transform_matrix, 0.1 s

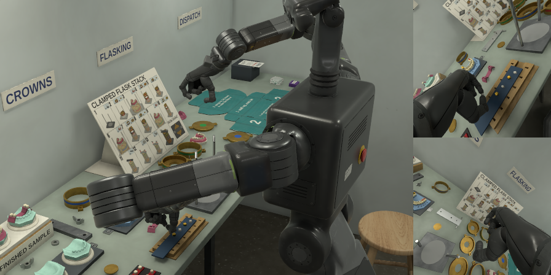R 453 -208 302, 0 0 -100, 100 0 0, 28, tips 16 17 107, 16 77 108, 6 43 74, -10 40 66, -21 39 60. L 363 117 53, 5 -2 -100, -92 38 -6, 0, tips 18 -35 106, 19 -55 108, 7 -43 71, -10 -40 63, -21 -39 57. Base. Camera -384 1159 944, 46 -78 -43, -86 -51 0
right matrix: 0.001 1.000 -0.001 0.453 1.000 -0.001 -0.001 -0.208 -0.001 -0.001 -1.000 0.302; gripper: 0.028; thumb: 0.016 0.017 0.107; index: 0.016 0.077 0.108; middle: 0.006 0.043 0.074; ring: -0.010 0.040 0.066; little: -0.021 0.039 0.060
left matrix: -0.377 -0.925 0.052 0.363 -0.926 0.377 -0.024 0.117 0.003 -0.057 -0.998 0.053; gripper: 0.000; thumb: 0.018 -0.035 0.106; index: 0.019 -0.055 0.108; middle: 0.007 -0.043 0.071; ring: -0.010 -0.040 0.063; little: -0.021 -0.039 0.057
base: 0.000 0.000 0.000

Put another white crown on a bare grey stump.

right matrix: 0.001 1.000 -0.002 0.453 1.000 -0.001 0.001 -0.209 0.001 -0.002 -1.000 0.301; middle: 0.006 0.044 0.074; ring: -0.010 0.041 0.065
left matrix: 0.058 -0.997 0.058 0.402 -0.998 -0.058 0.004 0.104 0.000 -0.059 -0.998 0.059; thumb: 0.018 -0.036 0.106; index: 0.019 -0.055 0.107
